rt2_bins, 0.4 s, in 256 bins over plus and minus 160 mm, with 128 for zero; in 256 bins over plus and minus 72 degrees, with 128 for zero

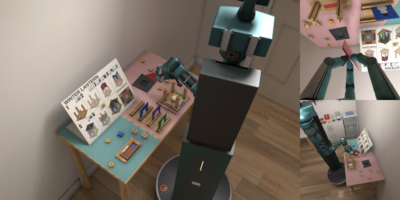R 221 351 238, 23 61 -75, -63 69 37, 0, tips 0 -6 151, 9 5 153, -6 3 151. Base. Camera -913 44 1469, 60 19 -78, 31 -95 1

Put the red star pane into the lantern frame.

0 150 104 141 77 130 185 244 128 128 128 128 128 128 128 128 128 128 128 128
